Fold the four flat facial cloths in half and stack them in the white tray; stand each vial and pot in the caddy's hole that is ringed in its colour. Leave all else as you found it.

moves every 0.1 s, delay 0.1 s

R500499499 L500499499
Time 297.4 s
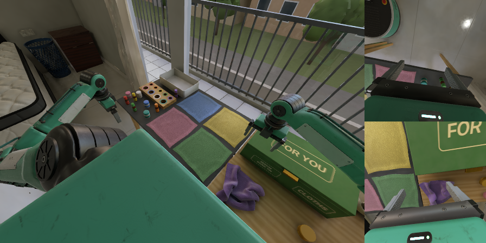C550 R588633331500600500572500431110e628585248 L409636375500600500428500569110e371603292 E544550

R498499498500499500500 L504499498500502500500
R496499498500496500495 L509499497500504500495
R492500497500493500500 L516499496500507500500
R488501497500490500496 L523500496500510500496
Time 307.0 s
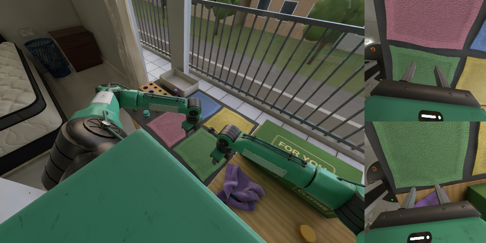C550 R547665324500600500574500567050e612596259 L515665365500600500576500565050e423595364 E544550

R503515502 L500515499
R503516501500501500500 L500516498
R503516501 L500516498500499500500
R502515501 L500515499
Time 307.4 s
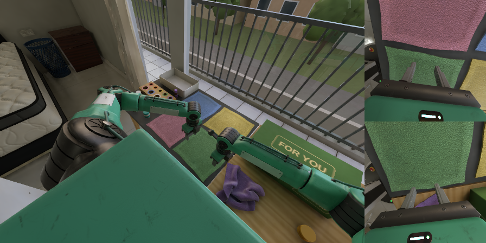C550 R548671325500600500574500567050e611599259 L515672365500600500576500565050e423597363 E544550

R501514500 L501513499
R500512499 L500511499
R500510499501501500500 L500510499
R500508499 L500508499
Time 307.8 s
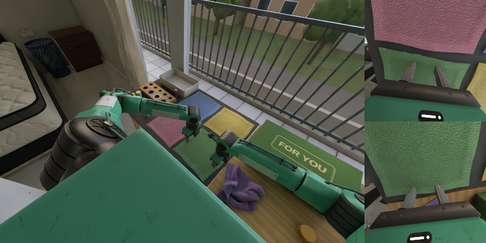C550 R549678326500600500575500567050e609602258 L515678365500600500575500566050e424600362 E544550

R500507499 L500506499
R500504499 L500504499
R500502499 L500503498
R500502499
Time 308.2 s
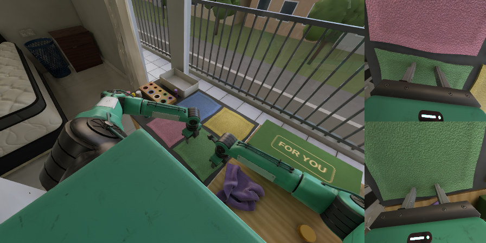C550 R549681326500600500575500566050e608604258 L515681365500600500575500566050e425601362 E544550

L500503499
hold
hold
R500502499500500501492 L500503499500500500492
hold
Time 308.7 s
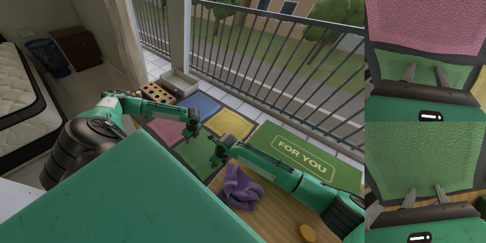C550 R549681326500600500575500566050e608604258 L515681365500600500575500566047e425601362 E544550

R500501499500500500500 L499503498
hold
R500502499500500500494 L499503498500500500494
hold
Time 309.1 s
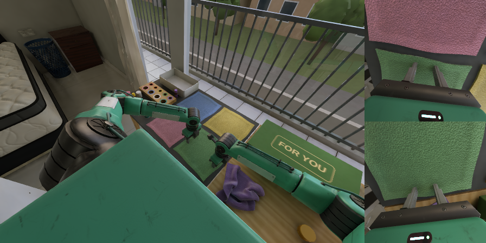C550 R549681326500600500575500566038e608604258 L515681365501600500575499566038e425601362 E544550

hold
hold
R500502499500500500493 L499503498499500501492
hold
hold
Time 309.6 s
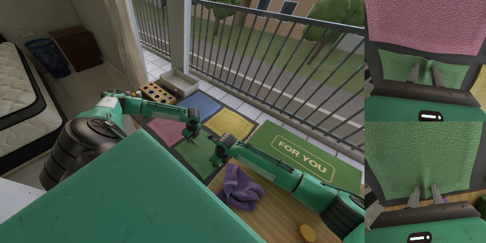C550 R549681326500600500575500566032e608604258 L515681365500600500575500566031e425601362 E544550

hold
R500501499500500500493 L500503498500500500493
hold
hold
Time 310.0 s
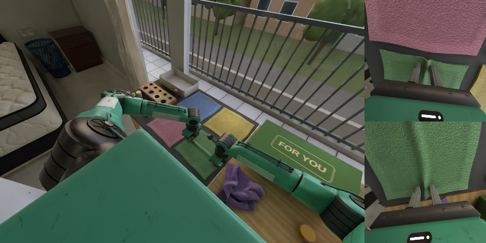C550 R549681326500600500575500566025e608604258 L515681365500600500575500566025e425601362 E544550

hold
R501502499500500500493 L499503498500500500493
hold
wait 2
R501502499500501500493 L499503499499500501493
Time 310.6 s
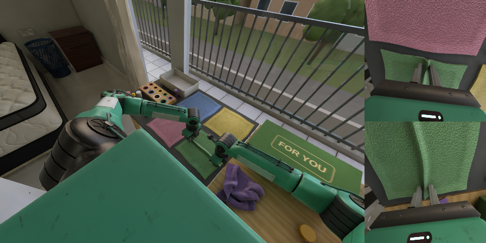C550 R549681326500600500575500566019e608604258 L515681365501600501575499566019e425601362 E544550

hold
hold
hold
R501502498500500500495 L499503499500500500494
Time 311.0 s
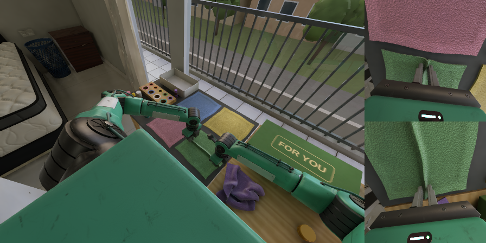C550 R549681326500600500575500566013e608604258 L515681365500600500575500566013e425601362 E544550

hold
hold
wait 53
R501498499 L499499498
R501493499 L499495498
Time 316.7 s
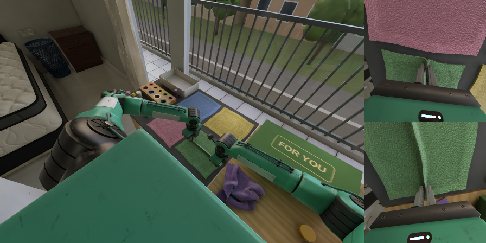C550 R549681326500600500575500566008e608604258 L515681365501600500575500566007e425601362 E544550

R501487499500500500495e504492502 L499489499
R500482498e505489503 L500482499
R500478498 L500476499
R500474498 L500473499
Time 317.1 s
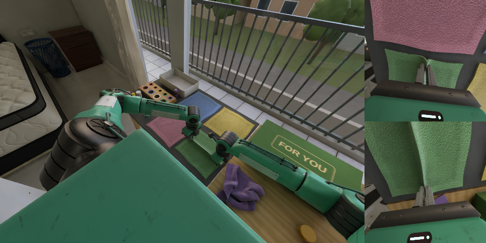C550 R549676326500600500575500566004e610601258 L515677365500600500575500566006e424599362 E544550

R500472499 L500472499
R500472499 L500472499
R500472499 L500472499
R500473498 L499473499
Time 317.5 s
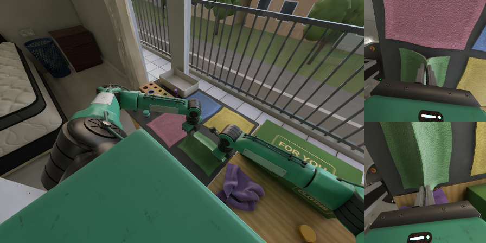C550 R549665326500600500575500566004e612596259 L515665365500600500575500566006e423595364 E544550

R501473498 L500472499
R501473499 L500472500
R502472500e503485504 L501472501
R503473502e503482505 L503473502
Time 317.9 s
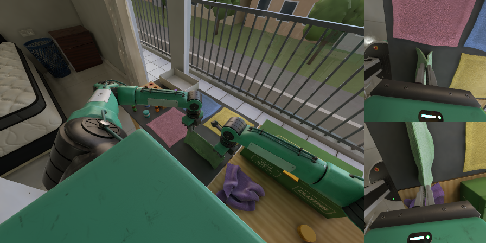C550 R549653326500600500575500566004e614591260 L515653365500600500575500566006e422591365 E544550

R505474504500499500500e503484504 L504474503
R507474506500498500500 L505474505501499501500
R510475508500498500500 L507475506501498500500
R511477510 L509477508500498500500
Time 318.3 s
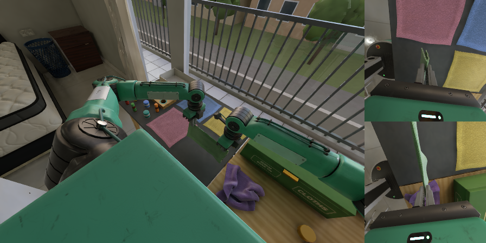C550 R551642328500600500574500567004e616584261 L516642367500600500575500567006e423588367 E544550

R512478511500498500500 L509478509
R512478511 L510478510500498500500
R511481510500498500500 L509481508
R509484508 L507484506
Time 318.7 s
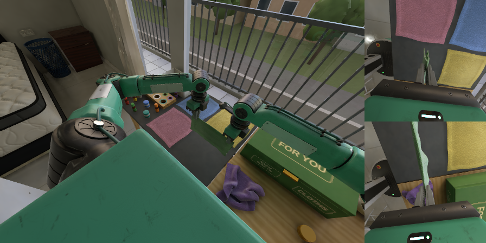C550 R556633333500600500573500569004e617579262 L521633371500600500573500569006e428587369 E544550

R507488505 L505488505501499500500
R505491503500499499500 L504491503
hold
hold
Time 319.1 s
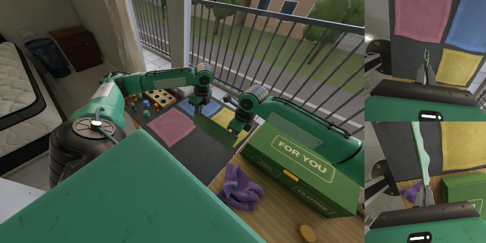C550 R559627336500600500572500570004e617576263 L523628373500600500572500570006e431586370 E544550

hold
hold
hold
B500501500
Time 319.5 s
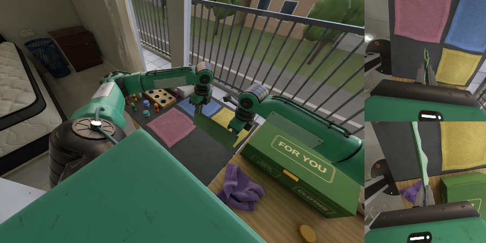C550 R559627336500600500571500570004e617575263 L523627374500600500572500570006e431586370 E544550

B500506500
R500499499 B501516500
B502527500
B502537500
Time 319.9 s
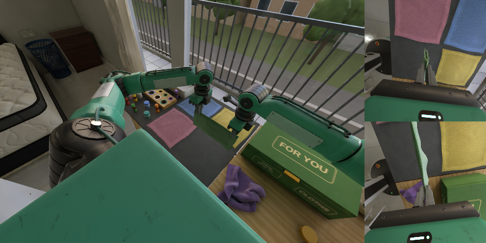C550 R559627337500600500572500570004e615575265 L523627374500600501572500570006e430586371 E544550

B502547501
L498499500 B503554501
B503559501
B503562500
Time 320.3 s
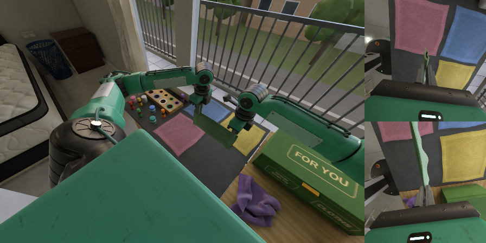C550 R559627337500600500572500570004e616575264 L523627374500600500572500570006e430586371 E544550

B503565500
B503566501
B503563501
B503559501
